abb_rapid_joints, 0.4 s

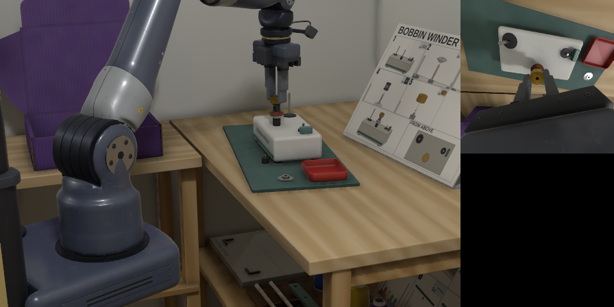R joints -13 42 58 0 80 -164, 598 121 936, 1 0 -100, -5 -100 0, 27. Torso joints 400. Base. Camera -562 -1095 1337, 61 73 -30, 76 -65 -2
MoveAbsJ [-12.5,42.0,57.6,0.1,79.8,-164.4], vmax, fine, tool0;
g_MoveTo 26.9;
Set_torso [399.9];
Set_base [0.0,0.0,0.0];

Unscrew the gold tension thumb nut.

MoveAbsJ [-12.6,41.8,57.9,0.1,79.3,-161.5], vmax, fine, tool0;
g_MoveTo 39.0;
Set_base [-0.2,0.1,0.0];
